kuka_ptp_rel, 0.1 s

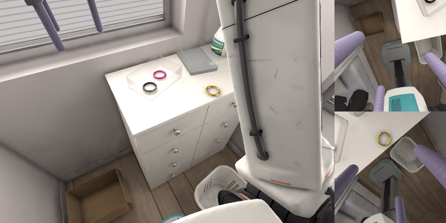R joints 148 -9 -63 83 66 -107 -31, 502 -540 329, 0 0 -100, 12 -99 0, 109. L joints 154 -6 34 62 28 -113 70, 592 -24 372, 0 0 -100, 0 -100 0, 116. Torso joints 743. Camera 123 -39 548, 57 -31 -76, -48 -88 0

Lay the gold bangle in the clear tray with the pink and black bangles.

R: PTP_REL {A1 -1.45, A2 -0.29, A3 0.57, A4 1.79, A5 -0.04, A6 2.75, A7 -4.33}
L: PTP_REL {A1 0.02, A2 0.02, A3 0.00, A4 0.14, A5 -0.09, A6 0.16, A7 -0.07}
